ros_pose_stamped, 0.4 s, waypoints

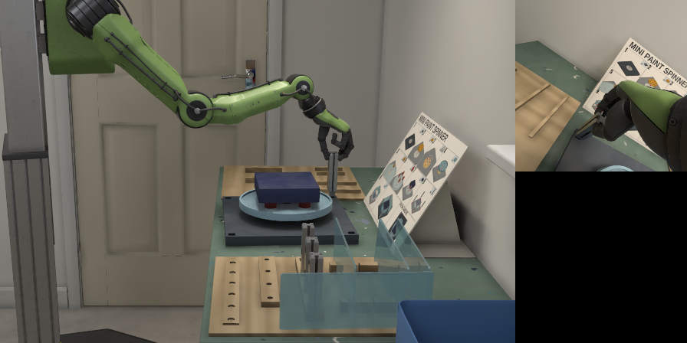R 697 -226 149, 2 5 -100, 97 -25 0, 18, tips 15 29 124, 24 61 125, 6 62 125, -10 43 55. Base. Camera -84 -1987 627, 29 92 -27, 95 -30 1
pose: {position: {x: 0.6967, y: -0.2264, z: 0.1488}, orientation: {x: -0.789, y: -0.613, z: -0.021, w: 0.013}}
gripper: {position: 0.0181}
thumb: {thumb_x: 0.0148, thumb_y: 0.0288, thumb_z: 0.1244}
index: {index_x: 0.0240, index_y: 0.0614, index_z: 0.1253}
middle: {middle_x: 0.0063, middle_y: 0.0623, middle_z: 0.1248}
ring: {ring_x: -0.0102, ring_y: 0.0431, ring_z: 0.0552}
base: {forward: 0.0000, left: 0.0000, turn_left: 0.000}

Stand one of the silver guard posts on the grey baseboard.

pose: {position: {x: 0.6969, y: -0.2267, z: 0.1419}, orientation: {x: -0.787, y: -0.617, z: -0.020, w: 0.008}}
gripper: {position: 0.0046}
thumb: {thumb_x: 0.0171, thumb_y: 0.0504, thumb_z: 0.1174}
index: {index_x: 0.0219, index_y: 0.0490, index_z: 0.1207}
middle: {middle_x: 0.0055, middle_y: 0.0532, middle_z: 0.1213}
ring: {ring_x: -0.0102, ring_y: 0.0422, ring_z: 0.0561}
